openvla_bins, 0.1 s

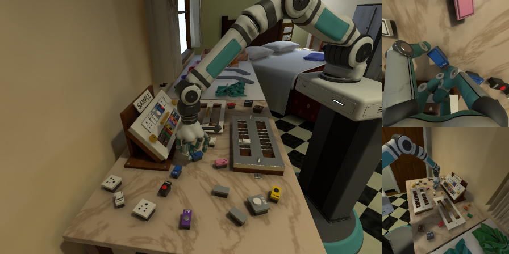R 2 105 760, 4 86 51, -86 29 -41, 42, tips 0 -59 147, -20 7 91, 8 11 147, -8 12 147, 14 4 117. Base. Camera 1294, -5 -86 -51

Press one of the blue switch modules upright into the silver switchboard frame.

128 129 128 128 128 128 69 128 128 128 128 128 128 128 128 128 128 128 128 128 128 128 128 128 128
